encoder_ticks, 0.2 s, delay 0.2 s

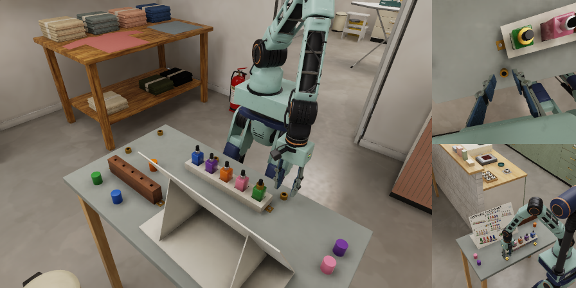R joints -57 36 -14 120 19 26 27, 323 292 55, 0 1 -100, 1 -100 -1, 46. Torso joints 409. Base. Camera 994 540 701, -63 -52 -58, -65 76 2
1404,2457,1891,3415,2268,2341,2357,46,409,0,0,2048

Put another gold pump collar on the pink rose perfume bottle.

1417,2484,1906,3411,2278,2317,2349,46,409,0,0,2048
